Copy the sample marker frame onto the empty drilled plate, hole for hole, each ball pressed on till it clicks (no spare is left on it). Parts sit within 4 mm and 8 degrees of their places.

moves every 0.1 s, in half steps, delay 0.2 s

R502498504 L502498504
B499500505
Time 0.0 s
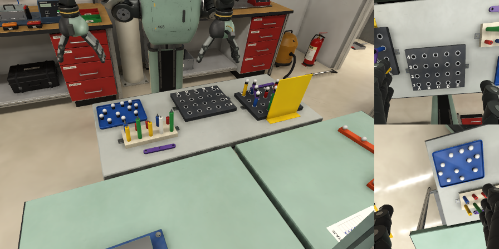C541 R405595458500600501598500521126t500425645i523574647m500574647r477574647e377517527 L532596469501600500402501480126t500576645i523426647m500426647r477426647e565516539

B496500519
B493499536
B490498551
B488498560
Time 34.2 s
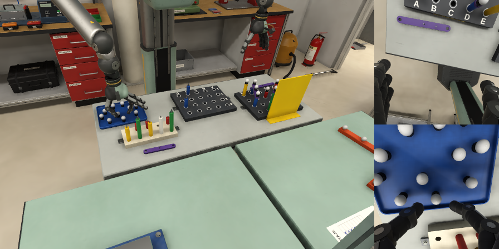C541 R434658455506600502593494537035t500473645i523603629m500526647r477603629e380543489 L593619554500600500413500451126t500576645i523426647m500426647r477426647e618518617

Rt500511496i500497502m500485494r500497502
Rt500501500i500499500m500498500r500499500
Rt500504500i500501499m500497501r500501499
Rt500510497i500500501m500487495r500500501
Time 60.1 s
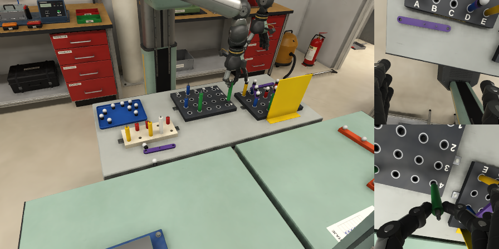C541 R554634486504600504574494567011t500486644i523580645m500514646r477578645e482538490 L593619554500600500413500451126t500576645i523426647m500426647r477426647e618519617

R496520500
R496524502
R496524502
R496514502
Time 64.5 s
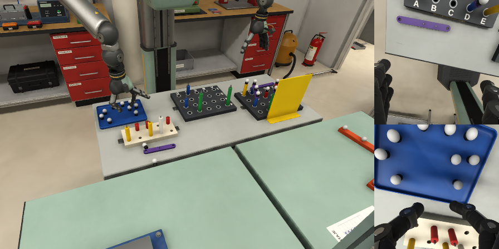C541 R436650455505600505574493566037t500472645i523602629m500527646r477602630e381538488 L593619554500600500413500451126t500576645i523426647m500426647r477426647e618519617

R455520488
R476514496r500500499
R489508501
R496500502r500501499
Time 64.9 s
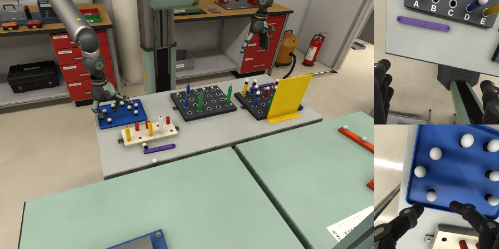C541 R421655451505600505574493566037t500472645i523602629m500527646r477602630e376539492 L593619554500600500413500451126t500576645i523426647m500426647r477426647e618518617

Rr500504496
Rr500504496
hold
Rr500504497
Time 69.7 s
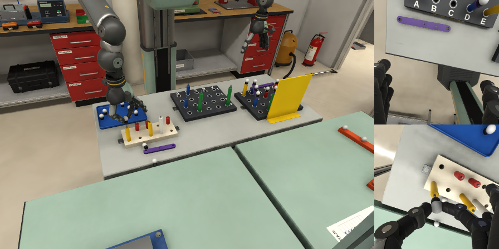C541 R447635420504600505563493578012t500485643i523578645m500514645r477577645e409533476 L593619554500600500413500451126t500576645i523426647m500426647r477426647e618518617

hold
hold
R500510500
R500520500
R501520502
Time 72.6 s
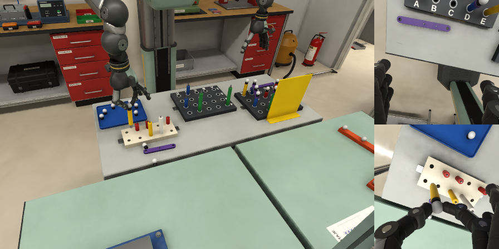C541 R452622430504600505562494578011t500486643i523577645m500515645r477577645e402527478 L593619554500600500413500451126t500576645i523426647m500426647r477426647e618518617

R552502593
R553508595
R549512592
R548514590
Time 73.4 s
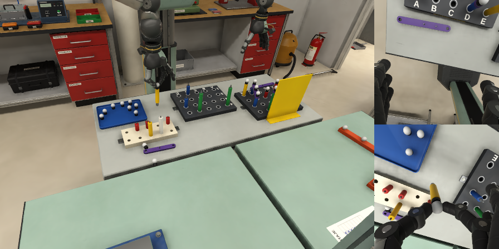C541 R473625466503600504562495578011t500486643i523577645m500515645r477577645e403528478 L593619554500600500413500451126t500576645i523426647m500426647r477426647e618519617

R548514590e553508486
R549514592
R548518590
R541518578
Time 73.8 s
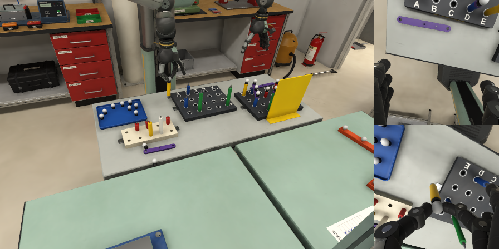C541 R484628485503600504562495578011t500486643i523577645m500515645r477577645e413529475 L593619554500600500413500451126t500576645i523426647m500426647r477426647e618518617

R533516562
R520516544
R509514524
R501508511
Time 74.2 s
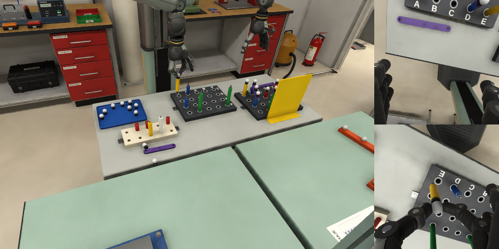C541 R493633501503600504562495578011t500486643i523577645m500515645r477577645e427533473 L593619554500600500413500451126t500576645i523426647m500426647r477426647e618518617

hold
hold
hold
hold
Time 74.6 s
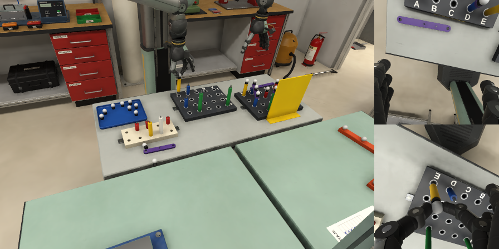C541 R494634503503600504562495578011t500486643i523577645m500515645r477577645e430535473 L593619554500600500413500451126t500576645i523426647m500426647r477426647e618518617

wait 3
R497500499
hold
hold
R496498502
R496498502501502497500
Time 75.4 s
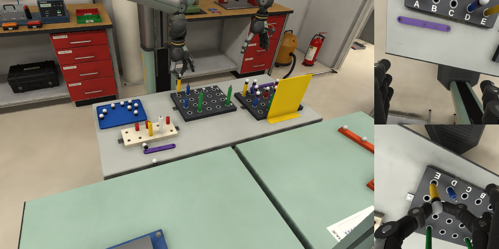C541 R494634502503600504562495578011t500486643i523577645m500515645r477577645e429535473 L593619554500600500413500451126t500576645i523426647m500426647r477426647e618518617

R498500501505502496500
R498506501506500495500
R498510501
R496516500
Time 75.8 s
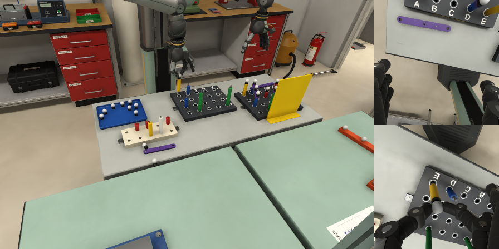C541 R494635502505600507563492577011t500486643i523577645m500515645r477577645e427535473 L593619554500600500413500451126t500576645i523426647m500426647r477426647e618518617

R498520501e506504499
R498524501e509510500
R498524501
R497518503
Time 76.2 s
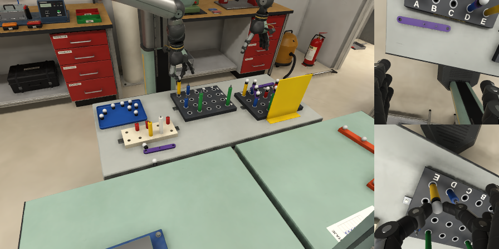C541 R494639502506600508563490577011t500486643i523577645m500515645r477577645e427537473 L593620554500600500413500451126t500576645i523426647m500426647r477426647e618519617

hold
R498502501
hold
hold
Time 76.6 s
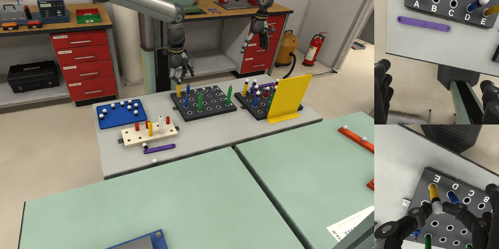C541 R494642502506600508563490577011t500486643i523577645m500515645r477577645e427540473 L593619554500600500413500451126t500576645i523426647m500426647r477426647e618518617

R498500501t500518492m500472486
Rt500501500m500499500
Rt500499500m500500501
Rm500499500
Rt500499499m500499499
Rt500499500m500499499
Rt500495500i500502499m500504499r500502499
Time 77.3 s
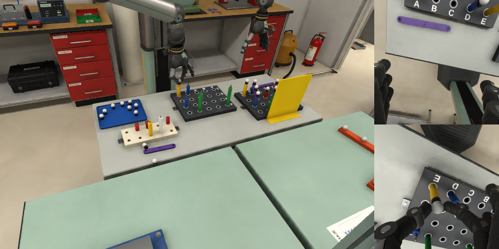C541 R494642502506600508563490577016t500484643i523577645m500517646r477577645e427540473 L593619554500600500413500451126t500576645i523426647m500426647r477426647e618519617

Rt500489501i500513493m500510500r500513493
R498496501t500486502i500516491m500511501r500519489
R498490501t500491501i500516491m500507501r500519488
R498478501t500496501i500513491r500513491
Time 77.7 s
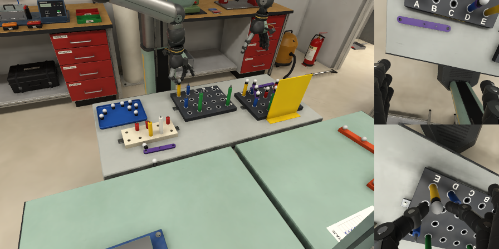C541 R494642502506600508563490577027t500478643i523584642m500523645r477584642e427540473 L593619554500600500413500451126t500576645i523426647m500426647r477426647e618519617

R493470499i500510492r500508494
R473470488500502500500i500507494r500505496
R446476474500504500500
R422492461500508500500i500504496
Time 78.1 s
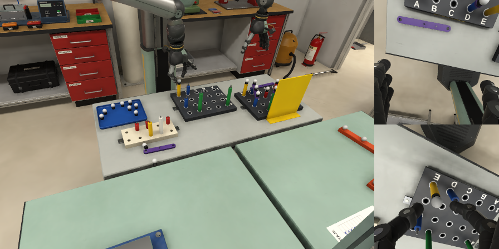C541 R493637502506600508563490577038t500471645i523599632m500527646r477601631e426537473 L593619554500600500413500451126t500576645i523426647m500426647r477426647e618518617

R407506453498510501500r500501499e403496519
R404516450498510501500e404500525
R407518451498508501500i500503498e408506529
R407522453498508501500e414506533
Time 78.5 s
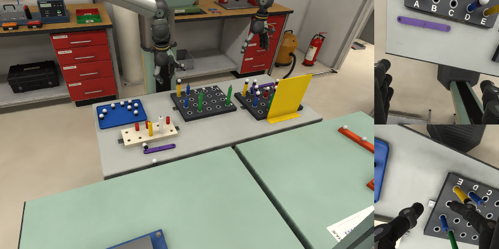C541 R476636493506600507567491573038t500471645i523600632m500527646r477602630e408536476 L593619554500600500413500451126t500576645i523426647m500426647r477426647e618519617

R407522453498510501500i500503497
R407522451498510501500
R405522452499510503500i500501499
R407522453499510503500
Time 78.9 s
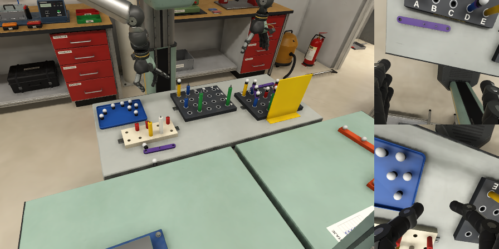C541 R456641482507600506572491569038t500471645i523602629m500527646r477603629e388537484 L593619554500600500413500451126t500576645i523426647m500426647r477426647e618518617

R407522453498510501500
R407522451498510501500
R407522453498510501500
R408524454499510503500
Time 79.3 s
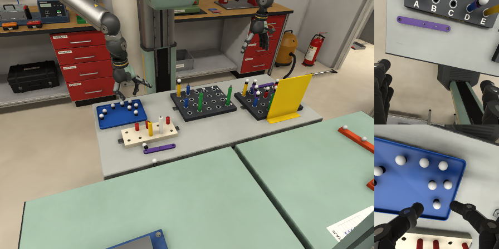C541 R436646472506600505577492563038t500471645i523603629m500527646r477603629e374539494 L593619554500600500413500451126t500576645i523426647m500426647r477426647e618518617

R410526453499510503500
R424524460498508501500
R439520469498508501500
R458518482498508501500
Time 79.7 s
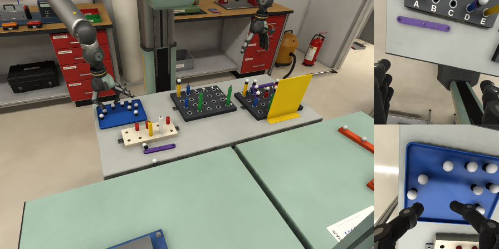C541 R417652462506600505582492557038t500471645i523603629m500527646r477603629e367540500 L593619554500600500413500451126t500576645i523426647m500426647r477426647e618518617

R478514490498506501500e504498494
R490508498498504501500
hold
hold
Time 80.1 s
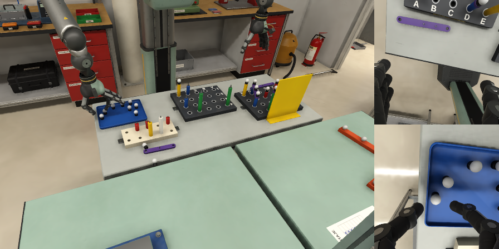C541 R409656457506600504584493553038t500471645i523603629m500527646r477603629e366541501 L593619554500600500413500451126t500576645i523426647m500426647r477426647e618518617

hold
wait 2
R502498504
R503498503
hold
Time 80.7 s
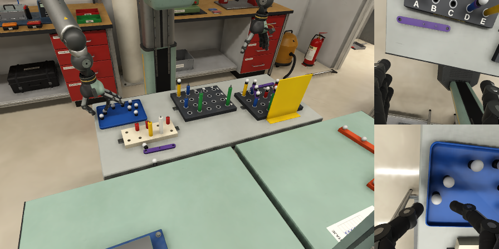C541 R409656457506600504585493553038t500471645i523603629m500527646r477603629e366540501 L593619554500600500413500451126t500576645i523426647m500426647r477426647e618518617

hold
hold
R500518504t500503500m500497500
R502538504t500506500m500494500
R501530502t500510500m500491500
